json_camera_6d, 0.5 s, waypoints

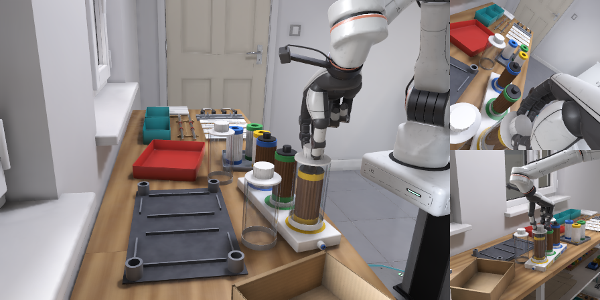R 195 -9 815, -2 94 33, 5 -33 94, 34, tips 22 38 176, 34 93 177, 8 94 177, -14 57 86, -30 57 78. Base. Camera 484, 3 -94 -33
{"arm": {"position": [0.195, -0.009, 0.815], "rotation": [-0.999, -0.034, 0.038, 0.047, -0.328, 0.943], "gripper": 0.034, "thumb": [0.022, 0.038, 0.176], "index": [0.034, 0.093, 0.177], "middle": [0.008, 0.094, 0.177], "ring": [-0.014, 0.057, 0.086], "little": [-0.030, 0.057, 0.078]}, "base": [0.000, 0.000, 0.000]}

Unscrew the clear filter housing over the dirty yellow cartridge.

{"arm": {"position": [0.195, -0.010, 0.816], "rotation": [-0.610, 0.251, -0.751, -0.792, -0.227, 0.567], "gripper": 0.019, "thumb": [0.026, 0.083, 0.158], "index": [0.031, 0.070, 0.170], "middle": [0.008, 0.071, 0.168], "ring": [-0.014, 0.059, 0.081], "little": [-0.030, 0.059, 0.072]}, "base": [0.000, 0.000, 0.000]}
